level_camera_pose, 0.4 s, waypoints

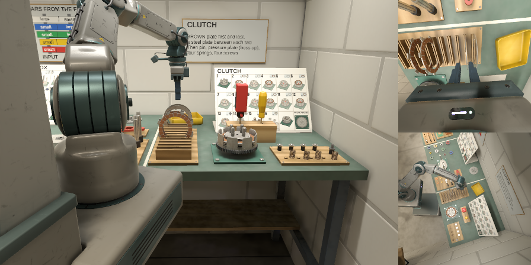R -83 206 1105, 0 100 2, -4 -2 100, 18. Base. Camera 1155, 0 31 95, 100 -1 0
R479552526500600502496498600018 B500500500

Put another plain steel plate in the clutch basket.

R478552528501600500497500600018
